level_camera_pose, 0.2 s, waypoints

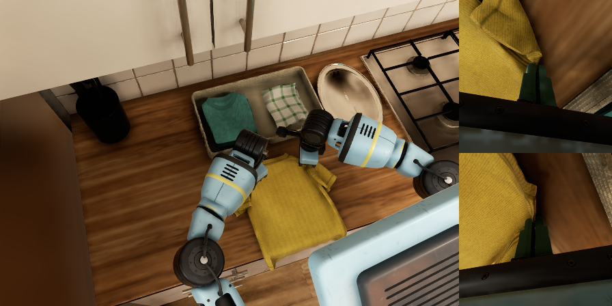R 230 1008 445, 0 100 0, 10 0 99, 2. L 58 1009 390, 0 100 -1, -64 1 77, 2. Base. Camera 1944, 0 91 42, 100 -1 0
R558752361500600500510500599002 L514752347500600499436501577002 B500500500

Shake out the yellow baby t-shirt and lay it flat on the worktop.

R559753363500600500490500599000 L514753349500600499454501589000
